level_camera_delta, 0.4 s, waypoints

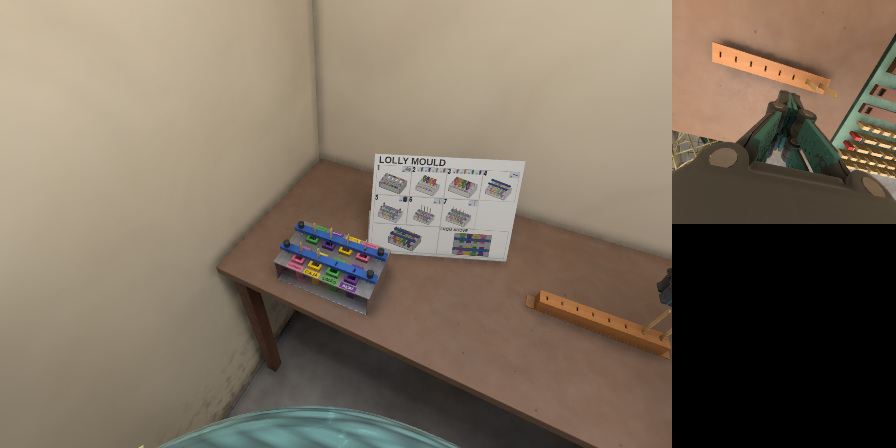R 686 568 372, 0 100 1, 89 1 -46, 0. Base. Camera 779, 0 71 71, 100 0 0

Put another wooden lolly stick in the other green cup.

R524511491500499500517 B500500500
